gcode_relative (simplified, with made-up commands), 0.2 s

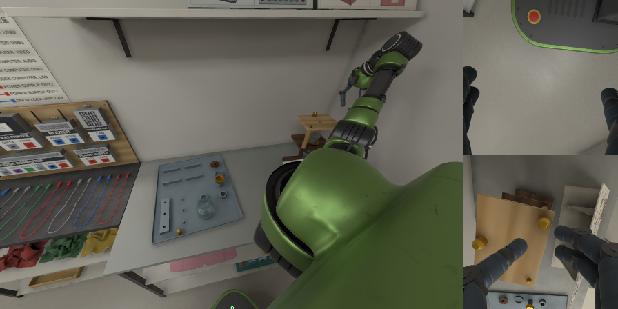R 166 -920 1202, -1 -9 -100, -92 40 -3, 28, tips 0 -23 146, 12 22 147, -12 22 146. L 73 220 619, 13 0 -99, -99 0 -13, 126, tips 0 75 145, 12 -74 147, -12 -74 147. Base. Head -47 41. Camera 87 -64 1492, 52 -55 -65, -73 -68 0

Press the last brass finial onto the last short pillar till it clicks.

T1 G91 G1 X0.0 Y0.0 Z0.0 A0.0 B0.0 C0.0 S27.9
